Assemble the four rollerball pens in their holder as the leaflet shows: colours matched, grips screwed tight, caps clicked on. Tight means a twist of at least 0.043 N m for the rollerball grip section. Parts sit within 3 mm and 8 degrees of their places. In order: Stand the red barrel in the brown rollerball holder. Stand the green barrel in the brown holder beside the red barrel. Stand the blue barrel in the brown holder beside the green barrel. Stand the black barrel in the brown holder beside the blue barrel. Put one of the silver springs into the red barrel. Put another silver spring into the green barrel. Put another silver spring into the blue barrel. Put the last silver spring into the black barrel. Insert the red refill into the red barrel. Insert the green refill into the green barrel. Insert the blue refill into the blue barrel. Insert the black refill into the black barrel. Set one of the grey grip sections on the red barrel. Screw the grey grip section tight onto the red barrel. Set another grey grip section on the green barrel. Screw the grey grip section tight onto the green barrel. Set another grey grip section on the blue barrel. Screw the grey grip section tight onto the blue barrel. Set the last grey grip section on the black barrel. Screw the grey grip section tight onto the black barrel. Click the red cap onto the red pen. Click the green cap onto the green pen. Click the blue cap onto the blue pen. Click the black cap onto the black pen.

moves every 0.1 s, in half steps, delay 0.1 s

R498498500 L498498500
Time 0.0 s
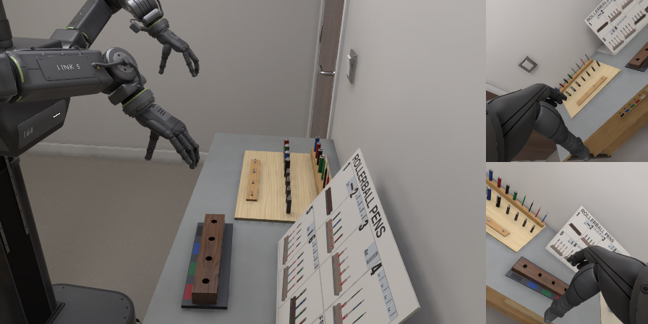C528 R464595432500600500599500483080t513490603i518589604m503590605r489590602l476588586e393543377 L453579536500600500401500516081t513510603i518411604m503410605r489410602l476412586e388535604

hold
Li501500500r500509501l500502501
Lm501500500r500536496l502520506
Li502500500m502500500r502554473l505545497
Lr502546457l506552474
Lr502522461l504535460
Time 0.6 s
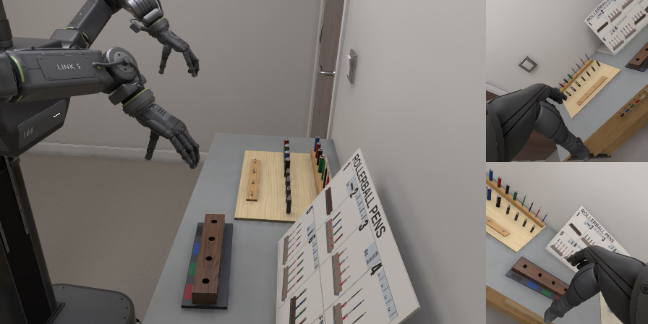C528 R464595433500600500599500483080t513490603i518589604m503590605r489590602l476588586e393543377 L453579536500600500401500516081t513510603i519411604m505410605r490456589l479444590e388535604

Lr501504479
Ll500501486
Lr500500498l501500498
R498496498 L496496500r500500496l500500498
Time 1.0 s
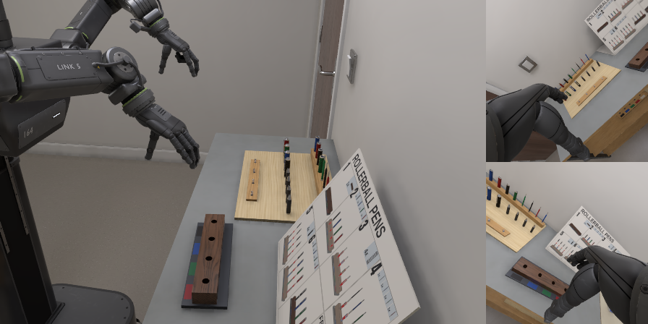C528 R464595433500600500599500483080t513490603i518589604m503590605r489590602l476588586e393543377 L453579536500600500401500517081t513511603i520411604m505411605r492467559l482468552e388535604

R498484498e500484500 L496484500r500499497e502482500
R498466500e500468500 L498466498r500500498e502464498
R496448500e500452500 L498448498e502450498
R496440500e500448502 L498440500e500446496
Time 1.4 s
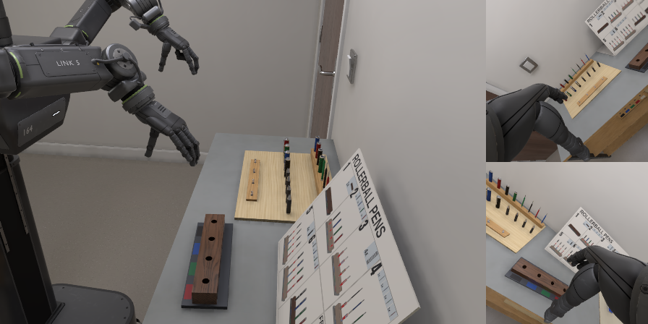C528 R464592432500600500599500483080t513490603i518589604m503590605r489590602l476588586e393538377 L453575536500600500401500517081t513511603i520411604m505411605r492466556l482468551e388531604

R498442500e500448500 L496440500e500446498
R498444500e502448500 L496444500e500446498
R498446500e502448500 L498446500e502446498
R498446498e500448500 L498446500e502446498
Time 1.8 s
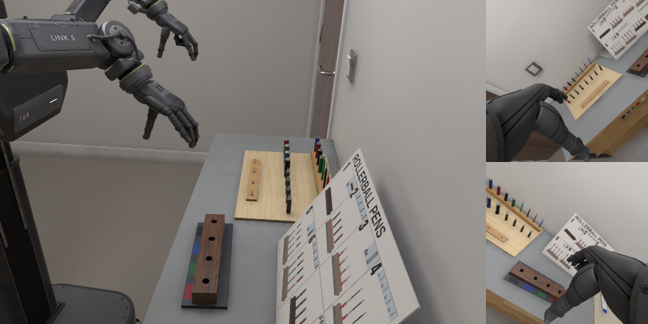C528 R464581433500600500599500483080t513490603i518589604m503590605r489590602l476588586e393529377 L453565536500600500401500517081t513511603i520411604m505411605r492466556l482468551e387521604

R498448498e500450500 L498448500e502448500
R498450498e502450500 L498450500e502448500
R496452500e502450500 L498452500e502448500
R496462500e504454500 L498462500e504452500
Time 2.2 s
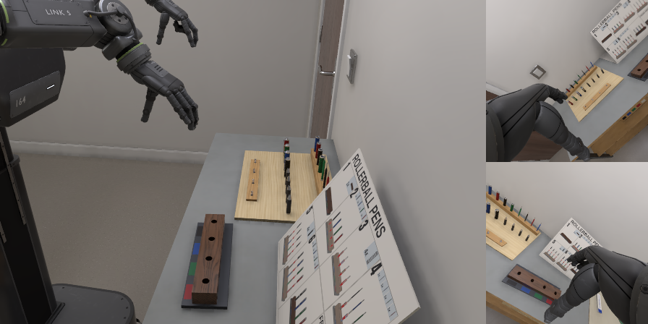C528 R464572432500600500599500483080t513490603i518589604m503590605r489590602l476588586e393520377 L453556536500600500401500517081t513511603i520411604m505411605r492466556l482468551e387512604

R498478500 L496478498
hold
hold
hold
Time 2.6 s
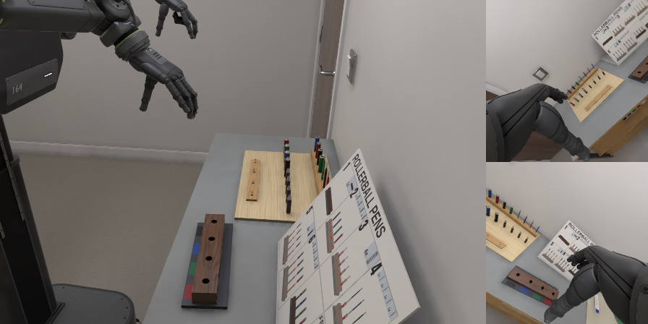C528 R464569432500600500599500483080t513490603i518589604m503590605r489590602l476588586e393516377 L453552536500600500401500517081t513511603i520411604m505411605r492466556l482468551e388509604

L498496500
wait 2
L498498502
L500498508498496500500
L501500518494492498500e490512509
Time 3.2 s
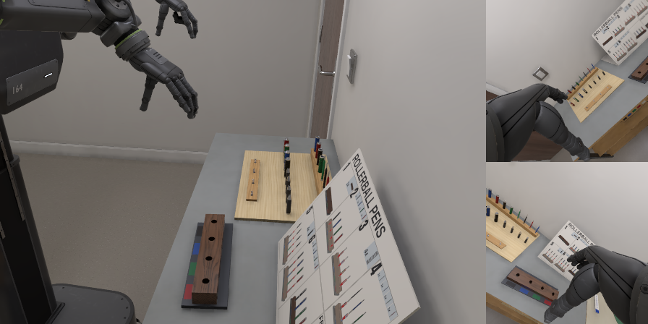C528 R464569432500600500599500483080t513490603i518589604m503590605r489590602l476588586e393516377 L453552536500600500401500516081t513511603i520411604m505411605r492466556l482468551e388509604

R496498500 L503502528490488499500e483520515
L506502536488484499500e481528519
L508506544484482499500e477540523
R498498500 L508512546480480499500e477550525
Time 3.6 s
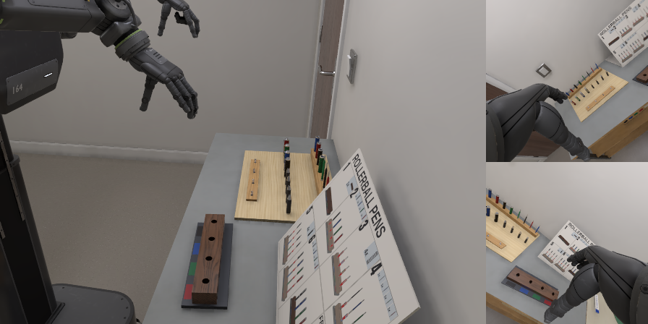C528 R463569432500600500599500483080t513490603i518589604m503590605r489590602l476588586e393516377 L454553541501600493400501509081t513511603i520411604m505411605r492466556l482468551e384514608

L510518544476480501500e477560527
L512524537474480501500e485568525
L513532527472482503500e495576522
L515538511472486503500e509582518
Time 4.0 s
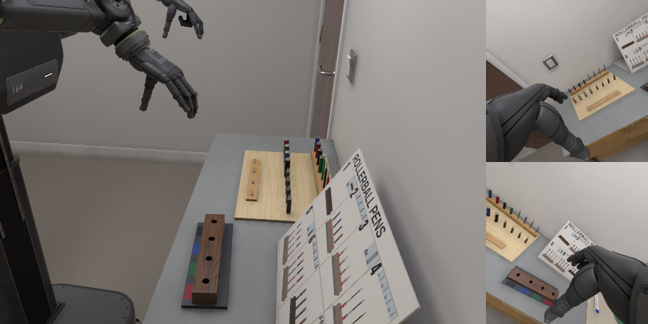C528 R464569433500600500599500483080t513490603i518589604m503590605r489590602l476588586e393516377 L457556548502598478400501496081t513511603i520411604m505411605r492466556l482468550e381527613

L518544491472492505500e525584513
L520546469474498507500e542582506
L521546447476506507500
Re500502500 L522542429480510507500e573568486
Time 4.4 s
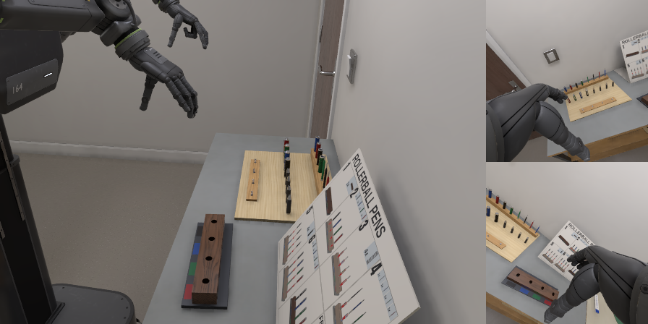C528 R464569433500600500599500483080t513490603i518589604m503590605r489590602l476588586e393516377 L460564546499592462400496492081t513511603i520411604m505411605r492466556l482468550e387540614

Re502504500 L520536415488514507500e583552478
L517530403496518504500e595530469
L513528399504522502500e596508463
Re500498500 L509524403510522499500e590486457
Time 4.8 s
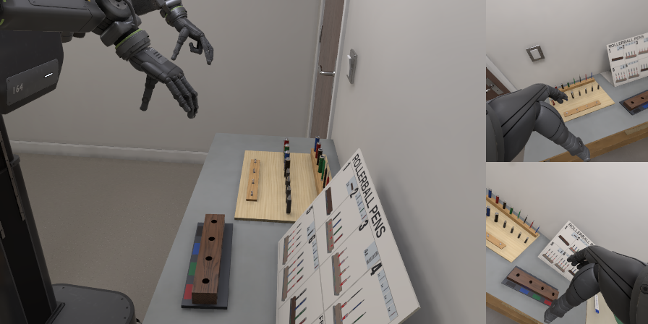C528 R464569433500600500599500483080t513490603i518589604m503590605r489590602l476588586e393516377 L464570531492589456400492502081t513511603i520411604m505411605r492467556l482468550e402547609

Re500500502 L506518416518520497500e584468456
L504516430524516495500e572450456
L505512448528514493500e562436453
L508510464530510490500e550432455
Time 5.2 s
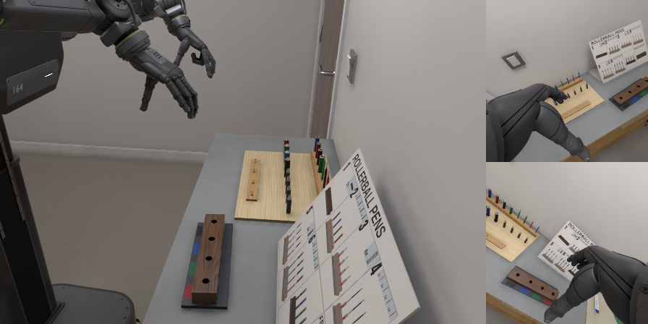C528 R464569432500600500599500483080t513490603i518589604m503590605r489590602l476588586e393516377 L466574516488594467401492513081t513511603i520411604m505411605r492467556l482468550e415540601

L511508479531508488500e538430458
L514504493531504488500e526428463
L514500505529502488500e516432467
L515498511525498489500e509438472
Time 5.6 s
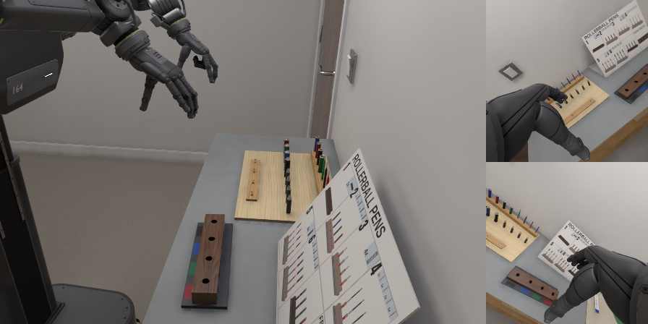C528 R464569432500600500599500483080t513490603i518589604m503590605r489590602l476588586e393516377 L468576513493599486401496517081t513511603i520411604m505411605r492467556l482468550e420527594

L513496515522498491500e505452478
L509494514518498491500e501462484
L505494512e501478486
L502496506506498498500e502486492
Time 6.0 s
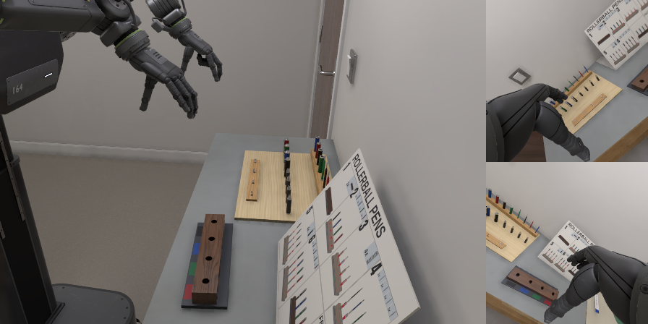C528 R464569432500600500599500483080t513490603i518589604m503590605r489590602l476588586e393516377 L471575516499600498401499515081t513511603i520411604m505411605r492467556l482468550e420520591

L500498502
hold
hold
hold
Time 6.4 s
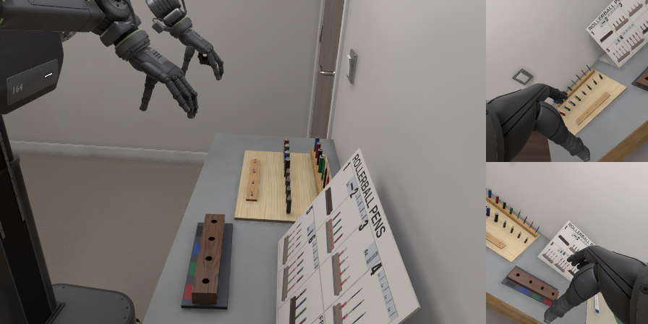C528 R464569432500600500599500483080t513490603i518589604m503590605r489590602l476588586e393516377 L471575517500600500401500514081t513511603i520411604m505411605r492466556l482468550e421519591

hold
L496498500
L494498500
hold
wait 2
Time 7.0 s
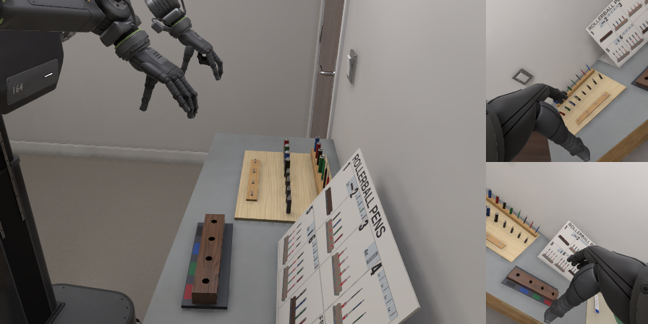C528 R464569432500600500599500483080t513490603i518589604m503590605r489590602l476588586e393516377 L471575517499600500401500515081t513511603i520411604m505411605r492467556l482468550e420520591

B500500499
B503501491
B509504476
B515506460
B519508447
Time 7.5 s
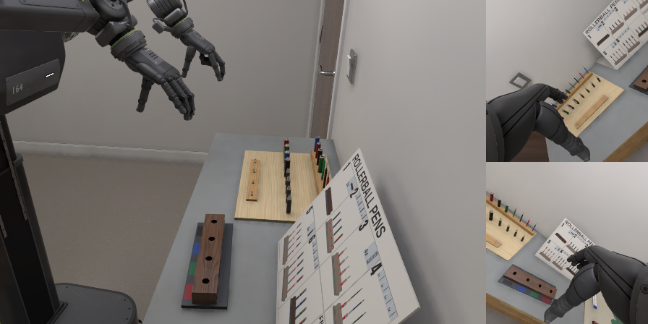C528 R462568426500600500597500477080t513490603i518589604m503590605r489590602l476588586e389516375 L475575510500600500402500521081t513511603i520411604m505411605r492467556l482468550e430520586

B523509437
B526509429
B527509426
B526509428
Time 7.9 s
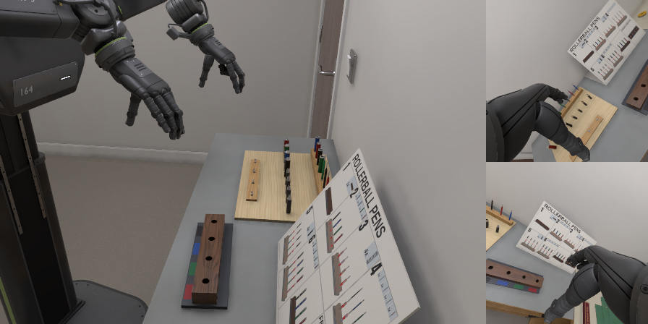C528 R459569405500600500591500458080t513490603i518589604m503590605r489590602l476588586e376516369 L488575485499600500408499540081t513511603i520411604m505411605r492466556l482468550e459520569

B524509434
B520508443
B516506455
B510504470
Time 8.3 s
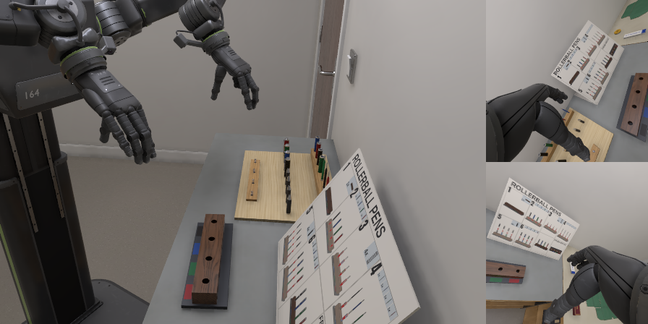C528 R452569387500600500582500443080t513490603i518589604m503590605r489590602l476588586e364516367 L495575460499600500417499556081t513511603i520411604m505411605r492467556l482468550e480519550

B505502487
hold
hold
hold
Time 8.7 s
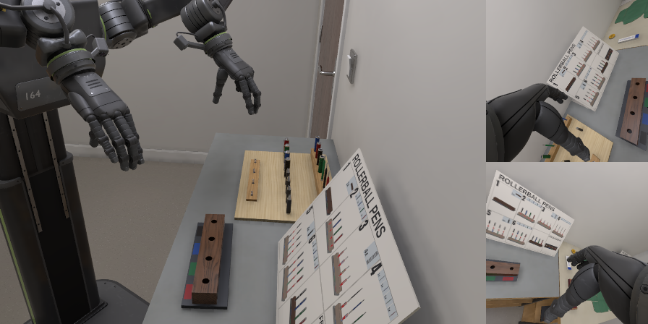C528 R451568386500600500581500442080t513490603i518589604m503590605r489590602l476588586e363516367 L495575459500600500418500557081t513511603i520411604m505411605r492467556l482468550e482519547

hold
hold
hold
hold
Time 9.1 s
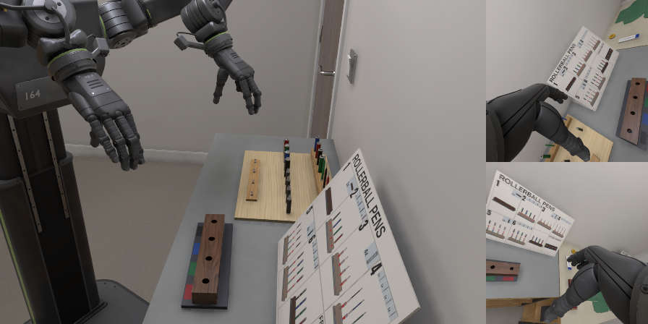C528 R451569386500600500581500442080t513490603i518589604m503590605r489590602l476588586e363516367 L495575458499600500418499557081t513511603i520411604m505411605r492466556l482468550e482520547

hold
L505504512t500495501i500508501m500505500
L515512521t500490501i500513501m500511500
L530522538t500489501i500514501m500512500
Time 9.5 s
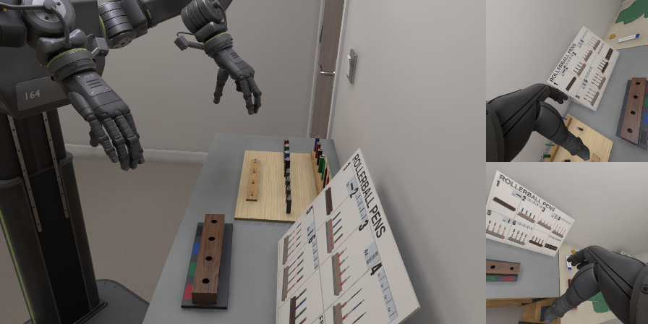C528 R451569386500600500581500442080t513490603i518589604m503590605r489590602l476588586e363516367 L496576460499600500418499557077t513506604i520418605m505415605r492467556l482468550e482521549

L541530554t500487500i500511500m500512500
L554538569t500488500i500511500m500512500
L562544581t500488500i500511500m500512500
L569550589t500487500i500511500m500512500
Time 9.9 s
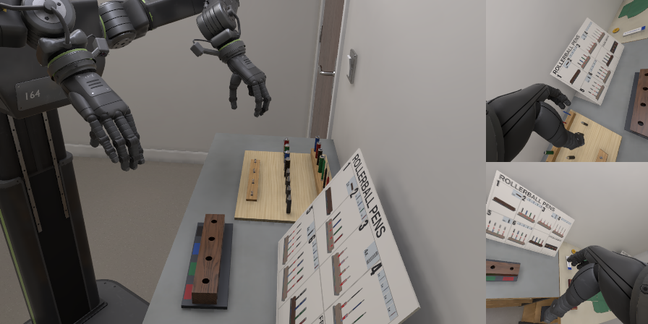C528 R451569386500600500581500442080t513490603i518589604m503590605r489590602l476588586e363516367 L505582471499600500418499557047t513491604i520433606m505430605r492467556l482468550e480529560

L569552591t500488500i500505500m500512500
L571552590t500491500i500506500m500505500
L571552590t500497500m500505500
L571550590t500501500i500501500m500501500
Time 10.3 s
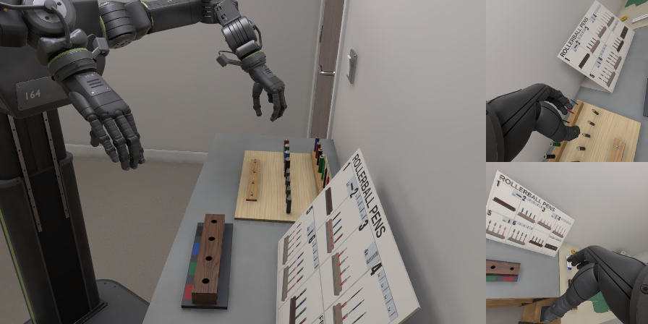C528 R451569386500600500581500442080t513490603i518589604m503590605r489590602l476588586e363516367 L518592486499600500418499557027t513480605i520441606m505440605r492467556l482468550e474539571

L571550590t500495499i500504499m500505499r500500499l500500499
L571550590t500498500i500501500m500501500
L571550590t500495499i500504499m500502499
L571550590t500501500i500499500m500499500l501500500
